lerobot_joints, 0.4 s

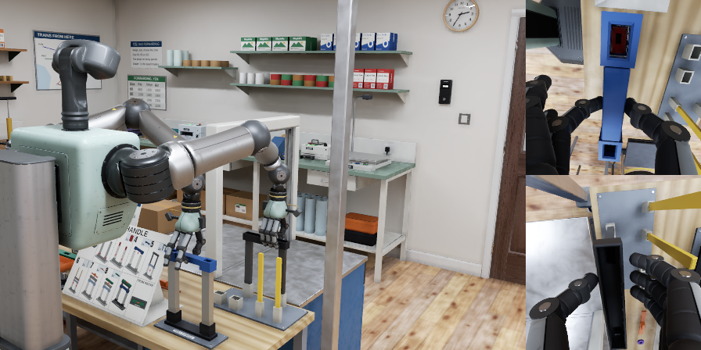R joints 104 12 -132 55 -65 34 -45, 681 -203 243, -3 0 -100, -100 -1 3, 38, tips 0 -28 145, 23 28 147, 0 28 147, -23 28 147. L joints 108 -6 -109 106 -64 14 21, 369 -95 251, -4 -1 -100, 100 0 -4, 18, tips 0 19 144, 23 -79 145, 0 -16 146, -23 -78 145. Torso joints 814. Base. Camera -734 -1112 814, 81 55 -20, 57 -82 2
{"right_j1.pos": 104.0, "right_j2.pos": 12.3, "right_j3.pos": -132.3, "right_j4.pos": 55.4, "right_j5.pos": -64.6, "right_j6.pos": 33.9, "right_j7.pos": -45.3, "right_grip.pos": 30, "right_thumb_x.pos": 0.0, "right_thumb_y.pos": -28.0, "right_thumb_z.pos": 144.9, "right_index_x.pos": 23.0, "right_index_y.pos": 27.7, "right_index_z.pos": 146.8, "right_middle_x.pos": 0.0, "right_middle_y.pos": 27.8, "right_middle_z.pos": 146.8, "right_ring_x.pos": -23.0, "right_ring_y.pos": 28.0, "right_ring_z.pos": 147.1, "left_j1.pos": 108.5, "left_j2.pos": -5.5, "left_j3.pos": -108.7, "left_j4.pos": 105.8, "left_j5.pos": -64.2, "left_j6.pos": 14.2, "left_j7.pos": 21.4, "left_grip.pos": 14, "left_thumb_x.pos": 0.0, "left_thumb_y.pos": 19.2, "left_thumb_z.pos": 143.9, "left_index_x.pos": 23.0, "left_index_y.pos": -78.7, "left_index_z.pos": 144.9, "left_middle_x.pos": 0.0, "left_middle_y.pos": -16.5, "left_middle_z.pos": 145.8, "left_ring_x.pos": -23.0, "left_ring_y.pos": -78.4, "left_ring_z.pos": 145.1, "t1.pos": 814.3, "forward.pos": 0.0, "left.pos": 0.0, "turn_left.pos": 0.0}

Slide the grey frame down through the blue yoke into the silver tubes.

{"right_j1.pos": 104.0, "right_j2.pos": 12.3, "right_j3.pos": -132.3, "right_j4.pos": 55.4, "right_j5.pos": -64.6, "right_j6.pos": 34.0, "right_j7.pos": -45.3, "right_grip.pos": 31, "right_thumb_x.pos": 0.0, "right_thumb_y.pos": -29.4, "right_thumb_z.pos": 145.3, "right_index_x.pos": 23.0, "right_index_y.pos": 28.6, "right_index_z.pos": 147.0, "right_middle_x.pos": 0.0, "right_middle_y.pos": 28.7, "right_middle_z.pos": 146.9, "right_ring_x.pos": -23.0, "right_ring_y.pos": 28.7, "right_ring_z.pos": 147.3, "left_j1.pos": 106.8, "left_j2.pos": -6.1, "left_j3.pos": -110.1, "left_j4.pos": 105.2, "left_j5.pos": -63.5, "left_j6.pos": 12.5, "left_j7.pos": 21.2, "left_grip.pos": 3, "left_thumb_x.pos": 0.0, "left_thumb_y.pos": -8.8, "left_thumb_z.pos": 129.9, "left_index_x.pos": 23.0, "left_index_y.pos": -78.6, "left_index_z.pos": 145.0, "left_middle_x.pos": 0.0, "left_middle_y.pos": 25.0, "left_middle_z.pos": 120.3, "left_ring_x.pos": -23.0, "left_ring_y.pos": -78.7, "left_ring_z.pos": 145.1, "t1.pos": 814.3, "forward.pos": 0.1, "left.pos": 0.0, "turn_left.pos": 0.0}
